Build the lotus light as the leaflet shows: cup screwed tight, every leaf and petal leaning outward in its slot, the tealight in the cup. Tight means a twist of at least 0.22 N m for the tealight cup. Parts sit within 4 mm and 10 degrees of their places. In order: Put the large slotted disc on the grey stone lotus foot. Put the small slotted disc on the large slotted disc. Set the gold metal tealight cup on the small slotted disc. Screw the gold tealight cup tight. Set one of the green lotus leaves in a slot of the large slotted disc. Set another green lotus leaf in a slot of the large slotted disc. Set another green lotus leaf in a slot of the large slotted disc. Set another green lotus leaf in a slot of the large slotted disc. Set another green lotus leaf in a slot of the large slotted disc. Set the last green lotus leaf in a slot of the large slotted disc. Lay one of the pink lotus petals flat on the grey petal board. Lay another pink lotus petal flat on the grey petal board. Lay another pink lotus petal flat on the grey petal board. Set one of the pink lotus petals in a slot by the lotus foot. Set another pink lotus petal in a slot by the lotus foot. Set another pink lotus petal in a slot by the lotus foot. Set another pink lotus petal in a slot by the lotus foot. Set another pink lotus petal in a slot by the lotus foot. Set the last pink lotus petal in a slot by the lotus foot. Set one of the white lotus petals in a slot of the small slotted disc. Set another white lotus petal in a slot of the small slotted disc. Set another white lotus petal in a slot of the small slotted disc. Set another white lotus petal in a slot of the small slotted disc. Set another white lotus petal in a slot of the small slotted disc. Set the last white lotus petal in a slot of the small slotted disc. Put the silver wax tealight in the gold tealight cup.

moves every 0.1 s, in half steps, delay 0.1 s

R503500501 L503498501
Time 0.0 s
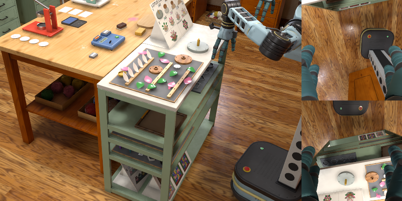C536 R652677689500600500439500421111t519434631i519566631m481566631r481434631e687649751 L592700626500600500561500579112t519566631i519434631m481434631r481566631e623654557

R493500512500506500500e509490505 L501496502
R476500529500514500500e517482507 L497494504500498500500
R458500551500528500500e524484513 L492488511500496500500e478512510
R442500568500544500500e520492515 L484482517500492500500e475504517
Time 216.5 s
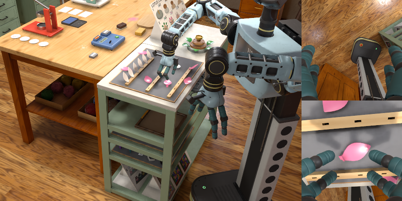C536 R529749651499600500559501581044t519470614i519530614m481530614r481470614e579671704 L550681475500600500453500588112t519566631i519434631m481434631r481566631e626631469

R503494501500596500500t500501499i500498499m500498499r500502499
R504494503500598500500t500504497i500494497m500494497r500506497
R504496503500594500500t500505497i500492496m500492496r500508496
R504496503500588500500t500499500i500502500m500501500r500498500
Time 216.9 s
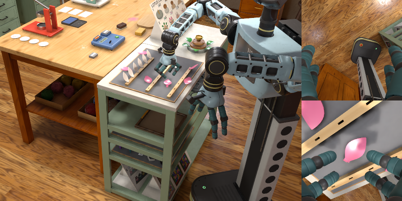C536 R529748651499600500591501540037t519473613i519527613m481527613r481474613e580670704 L550681475500600500453500588112t519566631i519434631m481434631r481566631e626631469

R505494502497580499500t500498500i500503500m500503500r500497500
R506492504498566501500
R507492505500552500500
R508508503500532500500
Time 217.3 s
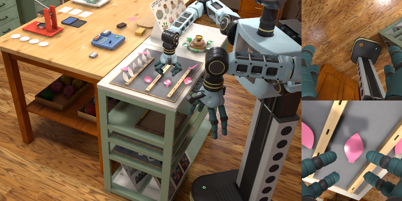C536 R530748651499600500600501498039t519472612i519528613m481528613r481472612e580668704 L550681475500600500453500588112t519566631i519434631m481434631r481566631e626631469

R506522504
R505524502499506498500
hold
hold
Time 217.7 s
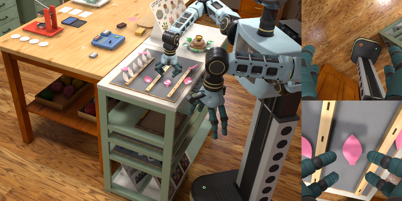C536 R531750652500600500599500488040t519472612i519528613m481528613r481472612e580669704 L550681475500600500453500588112t519566631i519434631m481434631r481566631e626631469

hold
hold
R502514499501500502500t500501499i500498499m500498499r500502499
R502530499t500503499i500495498m500495498r500505498
R502542499t500501499i500498499m500498499r500502499
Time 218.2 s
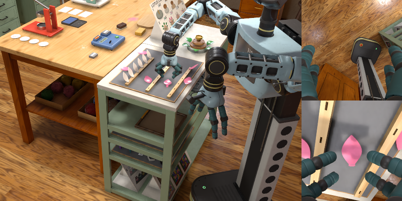C536 R531752652500600500599500488039t519473612i519528612m481528612r481473612e580670704 L550681475500600500453500588112t519566631i519434631m481434631r481566631e626631469

R501544502t500503499i500496498m500495498r500505498
R503540501t500499500i500502500m500502500r500498500
R503536501m500502500
R502530499i500502500
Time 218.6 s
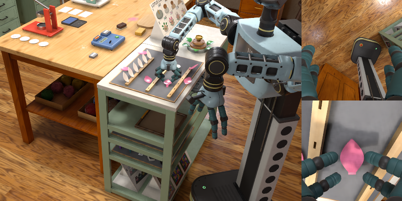C536 R530759652499600500599500487034t519474611i519525611m481525611r481475611e579675704 L550681475500600500453500588112t519566631i519434631m481434631r481566631e626631469

R503524501t500500499m500501500r500499500
R502516499t500502499i500497499m500496499r500504499
R503510501t500501500i500500499m500499500r500501500
Rt500502499i500496498m500496498r500504498
